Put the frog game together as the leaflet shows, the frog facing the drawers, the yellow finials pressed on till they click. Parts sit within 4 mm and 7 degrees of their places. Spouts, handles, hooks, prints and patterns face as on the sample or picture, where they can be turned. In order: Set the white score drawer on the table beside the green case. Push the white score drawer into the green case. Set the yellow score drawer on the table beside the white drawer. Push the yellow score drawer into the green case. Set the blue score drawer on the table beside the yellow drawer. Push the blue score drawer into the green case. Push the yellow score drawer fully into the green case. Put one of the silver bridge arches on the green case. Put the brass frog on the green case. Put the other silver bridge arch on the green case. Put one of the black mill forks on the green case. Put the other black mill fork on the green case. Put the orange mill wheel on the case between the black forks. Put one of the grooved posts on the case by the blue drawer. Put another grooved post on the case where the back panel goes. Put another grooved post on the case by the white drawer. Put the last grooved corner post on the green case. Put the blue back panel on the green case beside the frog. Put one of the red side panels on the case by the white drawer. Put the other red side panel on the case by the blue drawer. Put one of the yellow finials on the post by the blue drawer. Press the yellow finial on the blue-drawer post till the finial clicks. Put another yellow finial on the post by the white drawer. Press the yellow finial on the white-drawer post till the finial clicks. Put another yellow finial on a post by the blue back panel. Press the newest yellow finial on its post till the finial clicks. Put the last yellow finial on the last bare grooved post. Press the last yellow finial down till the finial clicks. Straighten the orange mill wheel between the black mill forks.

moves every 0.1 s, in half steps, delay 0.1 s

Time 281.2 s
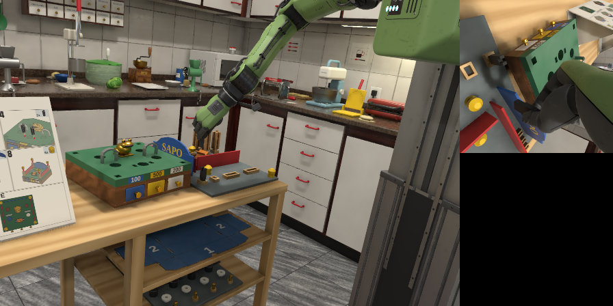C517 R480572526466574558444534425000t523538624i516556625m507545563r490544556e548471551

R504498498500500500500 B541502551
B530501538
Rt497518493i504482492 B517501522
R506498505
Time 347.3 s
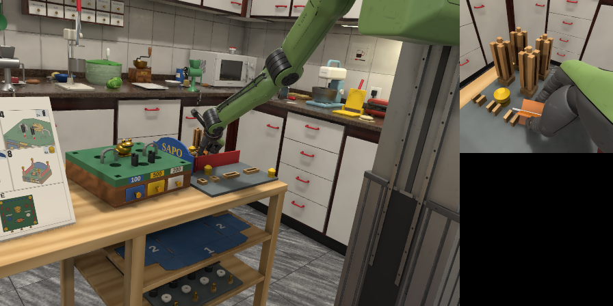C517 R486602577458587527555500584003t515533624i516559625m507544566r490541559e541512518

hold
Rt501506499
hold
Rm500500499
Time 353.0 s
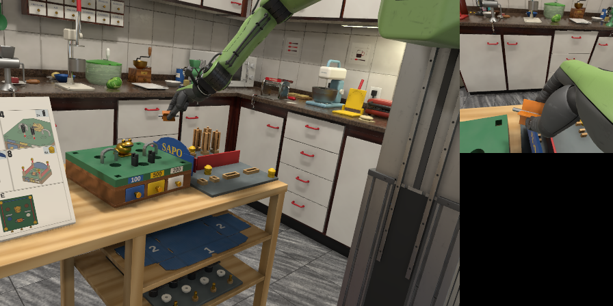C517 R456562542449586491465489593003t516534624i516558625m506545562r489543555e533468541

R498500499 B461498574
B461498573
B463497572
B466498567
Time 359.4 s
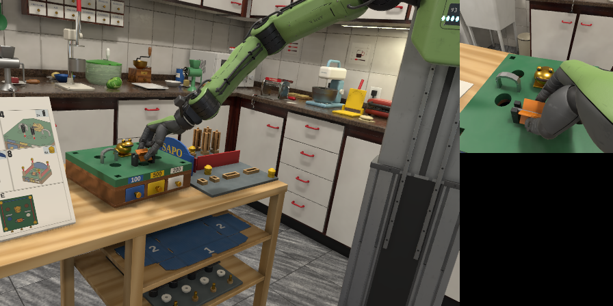C517 R449582494464585462427500568007t516531624i516562625m506545563r489543555e528492526

Rt499490500r501498507
Rm500500506r500499506
Rt500498500m500500505r500500504
Rm500499504
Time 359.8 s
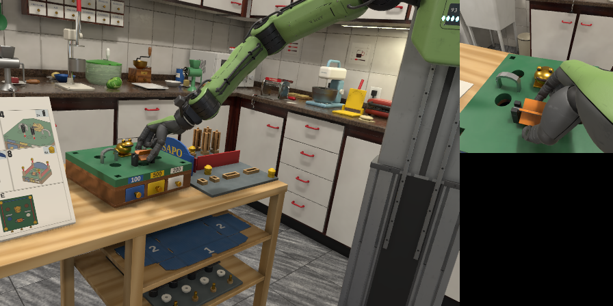C517 R449582494464585462427500568026t515519624i515576626m506544570r490540564e528492526

Rt500499500m500499503
Rr500500501
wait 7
R500498500t500508500i500491500
R498496501t500502500i500498500
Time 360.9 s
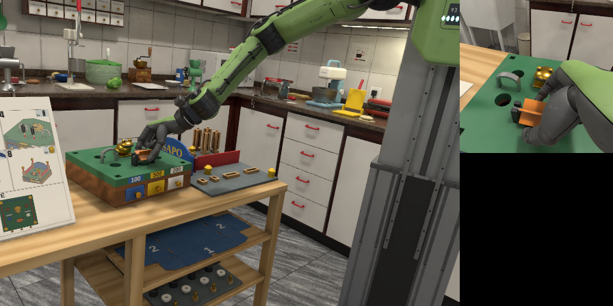C517 R449582494464585462427500569027t515517624i515576626m506543574r490540566e528492526

R498496501t501507499i501494499m500500499r500500499
Rt500504500i500494500m500501500r500501500
Ri500495500r500501500
Rt500502500i500496500m500500501r500500501
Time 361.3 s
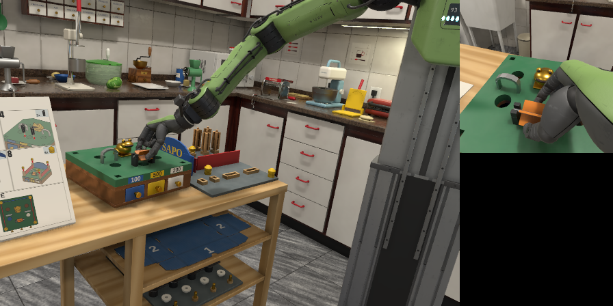C517 R448581495464585462427500568016t515525624i515568625m506544574r490541566e528491526

Rt500504500i500497500r500499500
hold
Rt500501500
Rt500505499i500493498m500500499r500500499
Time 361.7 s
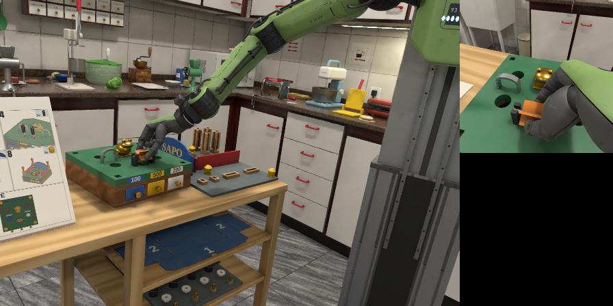C517 R448581495464585462427500568011t515528624i515565626m506543574r490540566e528491526

Rt500501500i500497500r500501500
Rt500505499i501495499m500500498r500500499
Rt500499501i500504501m500500501r500500501
Rt499495500i499508500
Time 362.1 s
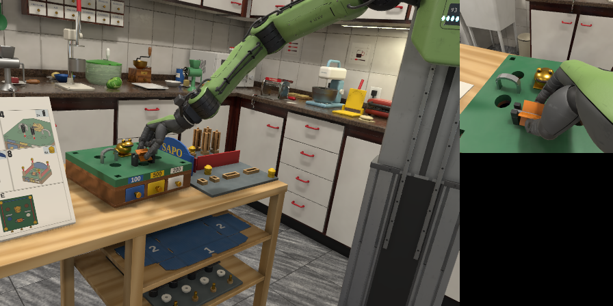C517 R448581495464585462427500568005t515531624i516560625m506543573r490540565e528491526

Rt500484500i499518500
Rt500487500i499513500
Rt500492500
Ri500501500
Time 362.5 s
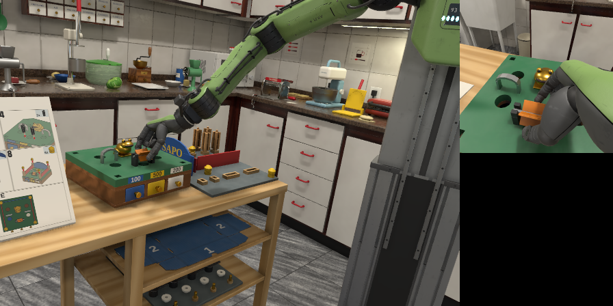C517 R448581495464585462427500568027t515518624i515576625m506543575r490540566e528491526

hold
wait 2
R501486502
R501472502501500502500
R500464500
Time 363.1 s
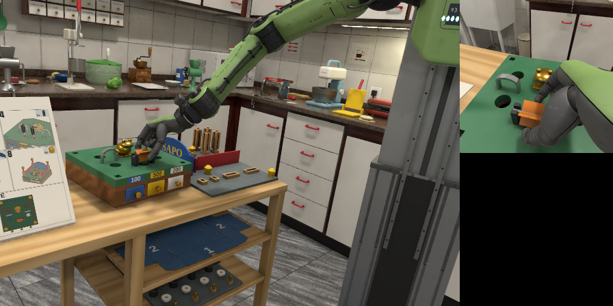C517 R448580495464585462427500568028t515517624i515576625m506543575r490540566e527489526

R501462497503500501500
R495458494510500506500
R482458491516496510500
R459464489512486505500
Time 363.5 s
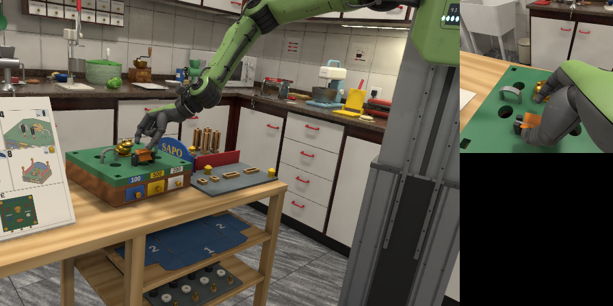C517 R447572494462585465427495568028t515517624i515576625m506543575r490540566e519476524

R443474489502476495500
R452488493492476488500
R471500496487480484500
R487502500484480481500
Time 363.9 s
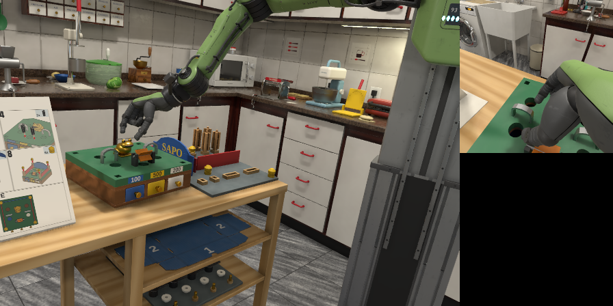C517 R438567492468587462418495557028t515517624i515576625m506543575r490540566e514470519

R495498503484482481500
R497494504485484483500
R497492504487486487500
R489488501488492495500
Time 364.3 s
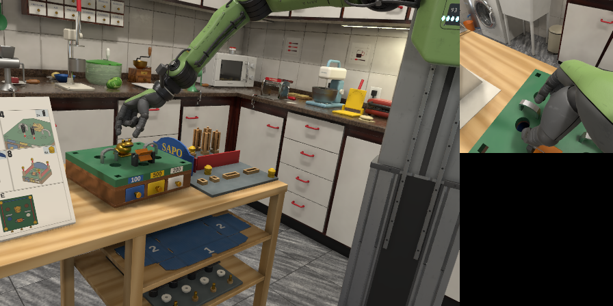C517 R437566492486585449412513545028t515517624i515576625m506543575r490540566e514470518

R483484497490496503500
R487488497493498504500
hold
R500500500
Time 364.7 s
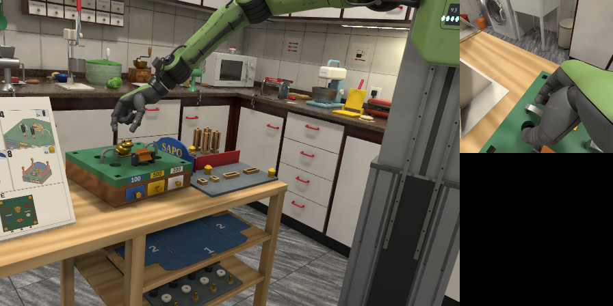C517 R434563492490581442410517540028t515517624i515576625m506543575r490540566e515471519

hold
hold
B494500496
B482500488
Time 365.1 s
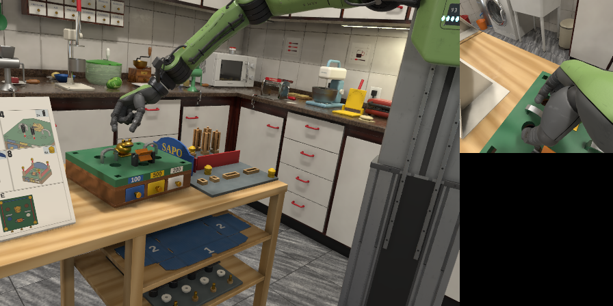C517 R434564492489581442410517540028t515517624i515576625m506543575r490540566e515472519

B469501479
R506496511 B459501470
R507496512 B450502465
B442502461
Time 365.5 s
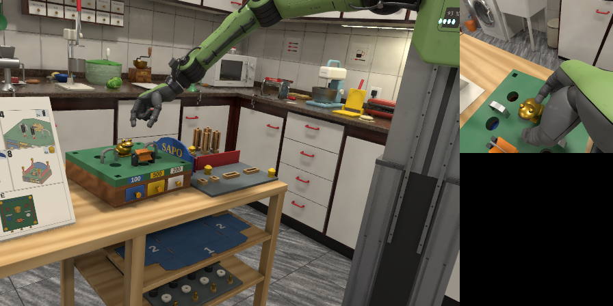C517 R444564517485581443413517546028t515517624i515576625m506543575r490540566e524472535

R503500501500502500500 B438502459
R502498499 B436503458
B436503457
B439502460
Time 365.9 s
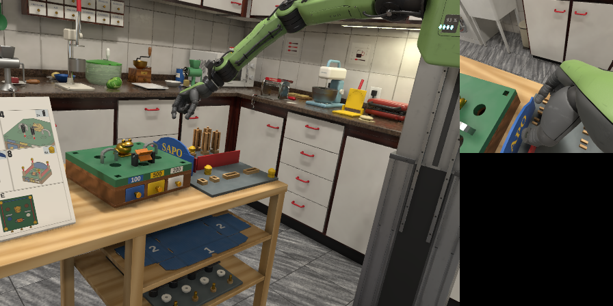C517 R469564563478581446420517558028t515517624i515576625m506543575r490540566e549472569

B445502465
B454502468
B464501475
B475501485
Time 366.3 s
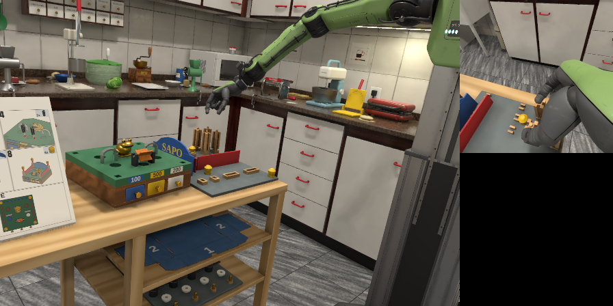C517 R494563598472581448427517566028t515517624i515576625m506543575r490540566e576472597

R494500491 B487501493
hold
hold
hold
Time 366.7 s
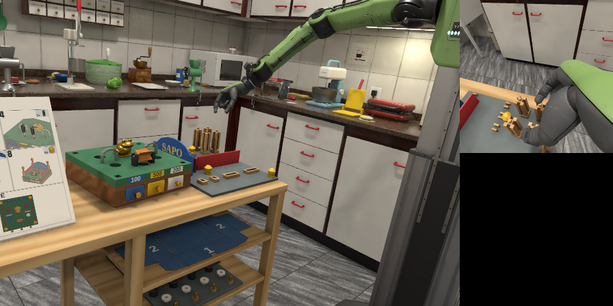C517 R498563604471581449428517567028t515517624i515576625m506543575r490540566e583471604

R501500501
hold
hold
hold
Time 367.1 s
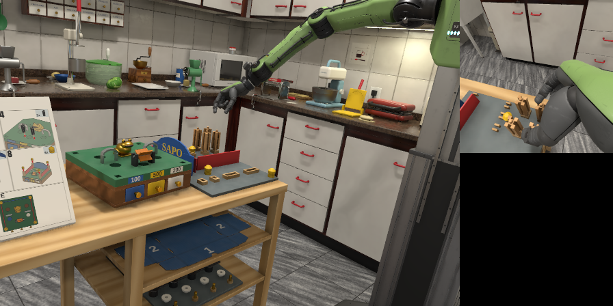C517 R498563604471581449428517567028t515517624i515576625m506543575r490540566e583471604

hold
R500508497503502506500t500505500i500495500 B500500500
R501518496504506513500
R501524493507506516500t500505500
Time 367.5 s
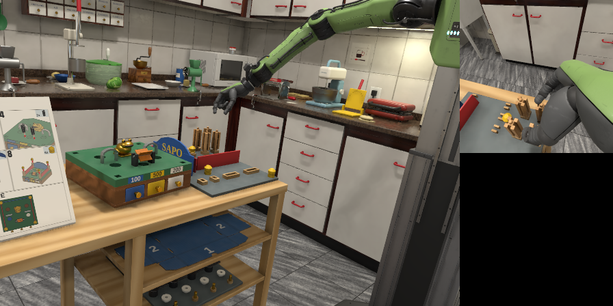C517 R498565604468581450428514568024t515519624i515574625m506543575r490540566e584473604

R496528490507506516500t500503500i500497500m500500499r500500499
R496532490504504513500t500501500i500499500
R497536494501502510500t500502500i500497500
R499534499t500499500i500501500
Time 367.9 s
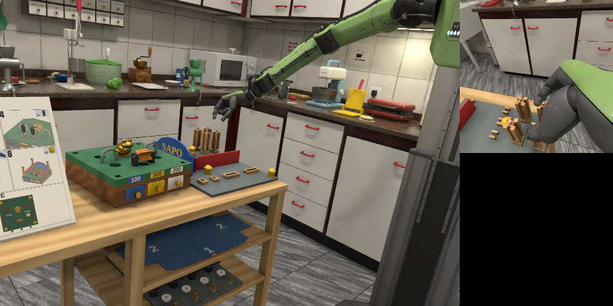C517 R497571602458579455430504571019t515523624i515571625m507543574r490540566e591485605

R501530499500500506500t500500501i500501500m500500501
R500518500t500499500i500501500
hold
Rr500500501
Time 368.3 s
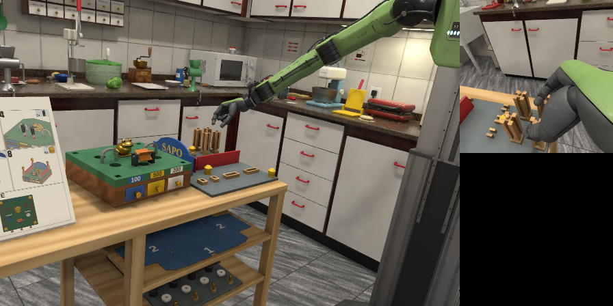C517 R497576602456578455430502571020t515522625i515571625m507543574r490540566e594495602

hold
R500502500
R501514499501502501500t500501500
R501528499
R501532499500500503500
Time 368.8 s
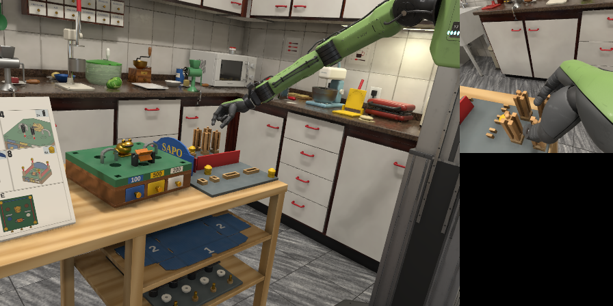C517 R497578602455578455430501572020t515522624i515571625m507543575r490540566e594497601

R500530500500500503500
R500526500
R500520500501502501500
hold
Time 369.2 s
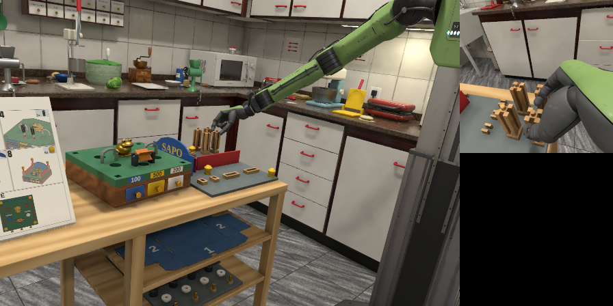C517 R497584602454577456431500572019t515523624i515571625m507543575r490540566e595505596

R500502500500500500500
hold
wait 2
R500502500
R500504500
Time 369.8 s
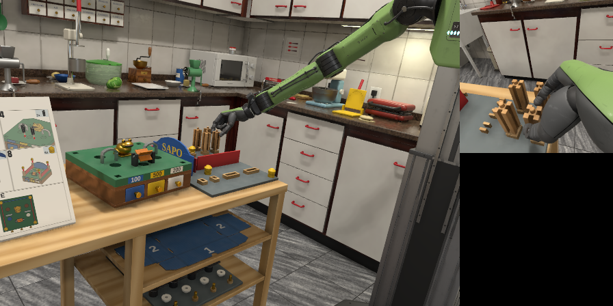C517 R497585602453577456431499572019t515523624i515571625m507543575r490540566e595506595

hold
hold
Rt500502500i500498500
Rt500504500i500496500
Rt500504500i500496500
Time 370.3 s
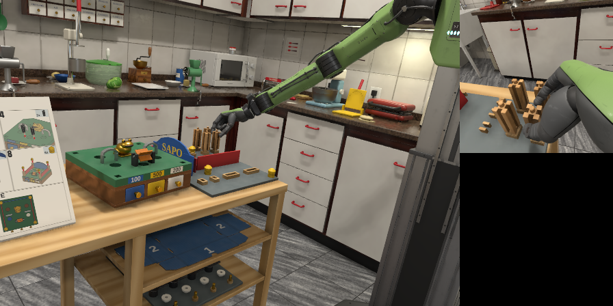C517 R497586602453577456431499572018t515524624i515570625m507543575r490540566e595507594

Rt500504500i500495500
Rt500504500i500495500
Ri500495500
Rt500504500i500495500
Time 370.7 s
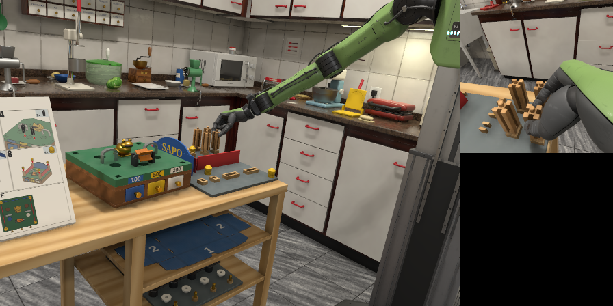C517 R497586602453577456431499572010t515529624i515565626m507543575r490540566e595507594

Rt500507498i501492498m500500499r500500499
Rt501519494i503481493m500500497r500500497
Rt503529488i505472487
Rt503529488m500500497r500500497
